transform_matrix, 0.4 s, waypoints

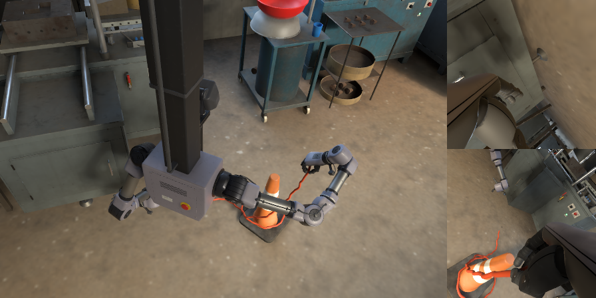R 419 -477 685, 18 1 -98, -2 100 1, 4, tips 20 42 121, 22 62 126, 5 61 125, -11 37 59, -27 36 55. L 33 485 257, -82 55 -15, -57 -80 19, 96, tips 15 12 123, 26 -105 124, 5 -106 125, -16 -106 122, -40 -102 103. Base. Camera -795 -486 2003, 64 25 -72, 40 -91 4
right matrix: -0.984 -0.019 0.176 0.419 -0.017 1.000 0.011 -0.477 -0.176 0.008 -0.984 0.685; gripper: 0.004; thumb: 0.020 0.042 0.121; index: 0.022 0.062 0.126; middle: 0.005 0.061 0.125; ring: -0.011 0.037 0.059; little: -0.027 0.036 0.055
left matrix: 0.014 -0.574 -0.819 0.033 -0.241 -0.797 0.555 0.485 -0.970 0.189 -0.149 0.257; gripper: 0.096; thumb: 0.015 0.012 0.123; index: 0.026 -0.105 0.124; middle: 0.005 -0.106 0.125; ring: -0.016 -0.106 0.122; little: -0.040 -0.102 0.103
base: 0.000 0.000 0.000

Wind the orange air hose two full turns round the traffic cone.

right matrix: -0.892 -0.191 0.411 0.464 -0.308 0.921 -0.241 -0.556 -0.332 -0.341 -0.880 0.652; gripper: 0.000; thumb: 0.021 0.049 0.119; index: 0.021 0.059 0.125; middle: 0.005 0.049 0.119; little: -0.026 0.037 0.055
left matrix: 0.014 -0.574 -0.819 0.033 -0.240 -0.797 0.555 0.486 -0.971 0.189 -0.149 0.257
